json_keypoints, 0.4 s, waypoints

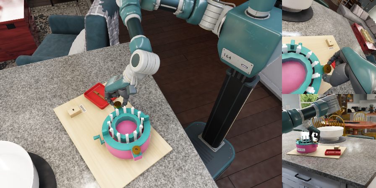R 549 -162 107, 2 6 -100, 63 -77 -3, 17, tips 15 25 124, 15 69 125, 7 45 63, -10 43 57, -22 41 51. Base. Camera 785 281 721, -41 -52 -75, -78 62 -1
{"arm": {"points": [547.2, -169.0, 227.0, 537.6, -147.9, 107.8, 560.9, -176.3, 106.6], "thumb": [15.1, 25.2, 124.4], "index": [15.3, 69.4, 125.1], "middle": [6.8, 44.5, 62.9], "ring": [-10.5, 42.6, 56.7], "little": [-21.9, 41.5, 51.3]}, "base": [0.0, 0.0, 0.000]}

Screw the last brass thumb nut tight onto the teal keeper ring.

{"arm": {"points": [547.8, -170.8, 227.7, 529.9, -161.7, 107.8, 569.5, -165.2, 108.2], "thumb": [15.2, 22.2, 124.4], "index": [15.3, 71.0, 125.1], "middle": [6.3, 43.2, 71.9], "ring": [-10.5, 41.1, 59.7], "little": [-21.1, 38.8, 57.0]}, "base": [-0.1, 0.2, -0.001]}
